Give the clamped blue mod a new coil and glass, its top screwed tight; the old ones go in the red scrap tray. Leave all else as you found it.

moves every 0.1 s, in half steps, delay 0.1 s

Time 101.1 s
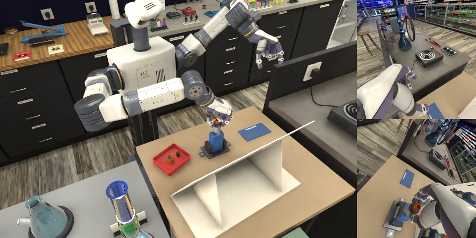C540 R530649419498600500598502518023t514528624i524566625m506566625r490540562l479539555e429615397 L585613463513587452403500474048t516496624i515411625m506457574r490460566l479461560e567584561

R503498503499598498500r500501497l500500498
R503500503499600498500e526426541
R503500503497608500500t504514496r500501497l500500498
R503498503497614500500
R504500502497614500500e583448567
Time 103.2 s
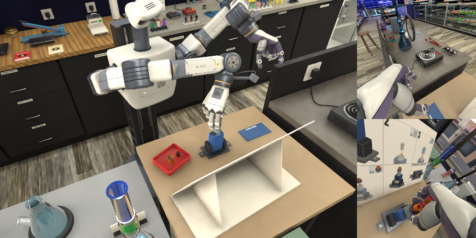C540 R530649419499600499455499411030t515524624i524570625m506569625r490543556l478542551e462598423 L585613463513587452403500474048t516496624i515411625m506457574r490460566l479461560e567584561

R498500501500402500500i500501500r500499504
R499498498501390502500t500498500i500502500m500502500r500497504l501498506
R499500498503388500500r500499506l501499503e414512439
R500500500503386500500
R500500503502388499500r500500504l500500502
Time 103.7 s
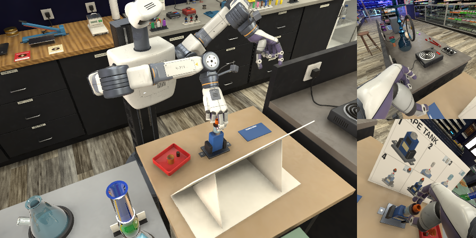C540 R530649419499600499536500407035t514522624i524572625m506572625r490540561l478540556e445597411 L585613463513587452403500474048t516496624i515411625m506457574r490460566l479461560e567584561

R500502500502390499500e428550450
R500502497503392500500r500500502
R499500498503396500500l500500502
R500500500503396500500
R502500499503398500500l501500501e509576482
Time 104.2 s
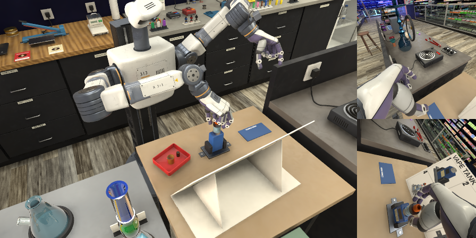C540 R530649419498600499598501478035t514522624i524572625m506572625r490540566l478540558e429610399 L585613463513587452403500474048t516496624i515411625m506457574r490460566l479461560e567584561

R503502497503398500500e532580492
R502502499503396500500
R500502500503392500500
R501500502500388500500e582514531
R501500502500386500500
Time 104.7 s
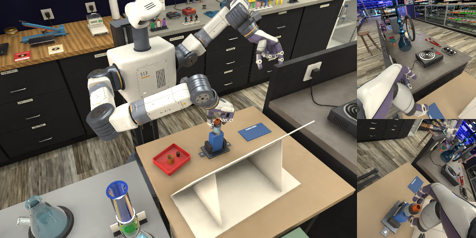C540 R530649419499600500576501565036t514522624i524572625m506572625r490540566l479540559e438627398 L585613463513587452403500474048t516496624i515411625m506457574r490460566l479461560e567584561

R501498502500410500500
R501500502501454502500e544490526
hold
hold
hold
